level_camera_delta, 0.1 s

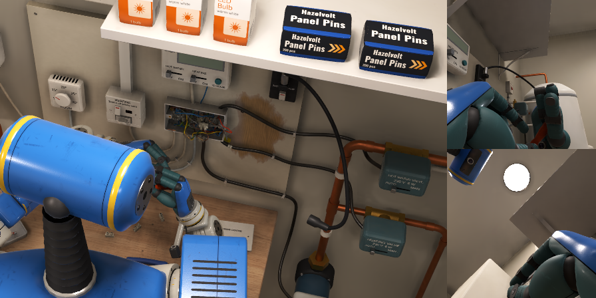R -101 1196 1082, -90 -37 22, 36 -93 -8, 0, tips 15 40 124, 17 51 125, 6 45 65. L -61 1240 1110, 68 38 -63, -64 73 -25, 9, tips 15 -30 124, 15 -64 125, 6 -44 74. Camera 1515, 4 71 70, 100 -6 0

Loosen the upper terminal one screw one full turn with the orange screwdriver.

R500500500t500502499i500498500m500499502 L510507491498501504501t500500500i500499500m500500499
